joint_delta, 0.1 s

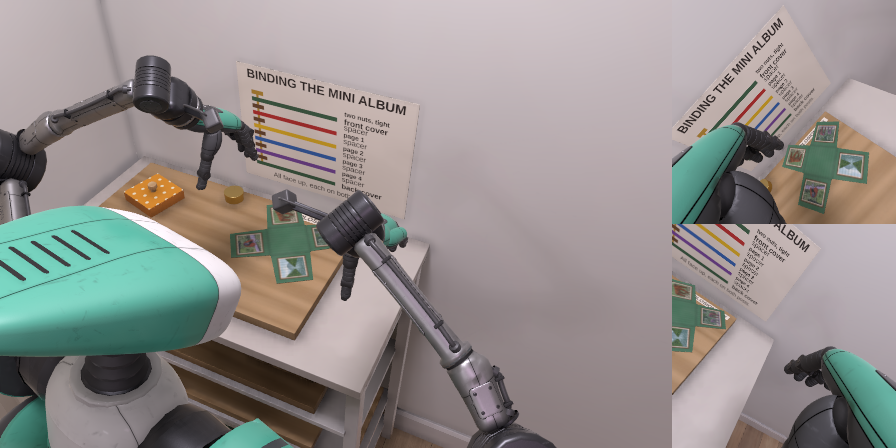R joints 109 46 -57 123 80 -98 60, 446 -88 286, 4 6 -100, 97 23 5, 96, tips 15 -12 123, 21 106 124, 4 106 125, -13 107 122, -28 104 102. L joints 135 64 -79 117 92 -98 53, 449 212 327, 0 0 -100, -100 0 0, 96, tips 15 12 123, 21 -106 124, 4 -106 125, -13 -107 122, -28 -104 102. Torso joints 175. Base. Camera -74 -439 925, 59 46 -66, 63 -77 2

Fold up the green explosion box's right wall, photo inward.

R501498499499499499501500 L500502500500500501499500 B494493446
